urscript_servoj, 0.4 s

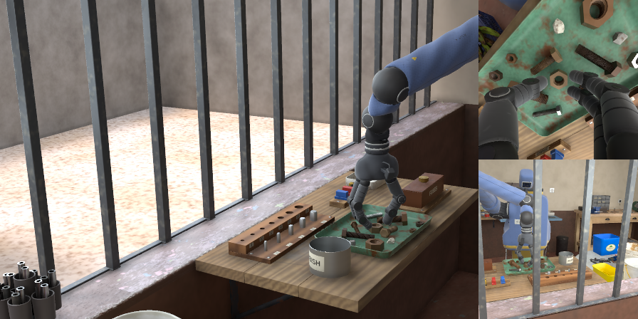R joints 123 12 -116 106 -64 26 119, 686 69 39, 0 0 -100, 44 90 0, 35, tips 0 -30 177, 15 28 178, -15 28 178. Torso joints 511. Base. Camera -481 1350 684, 78 -57 -27, -60 -80 -4
servoj([2.1448, 0.2070, -2.0164, 1.8580, -1.1163, 0.4473, 2.0827])
rq_move(196)
set_thumb([0.000, -0.030, 0.177])
set_index([0.015, 0.028, 0.178])
set_middle([-0.015, 0.028, 0.178])
set_torso([0.511])
set_base([0.000, 0.000, 0.0000])

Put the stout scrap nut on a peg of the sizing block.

servoj([2.1352, 0.2032, -2.0303, 1.8639, -1.0994, 0.4296, 2.0906])
rq_move(197)
set_thumb([0.000, -0.029, 0.176])
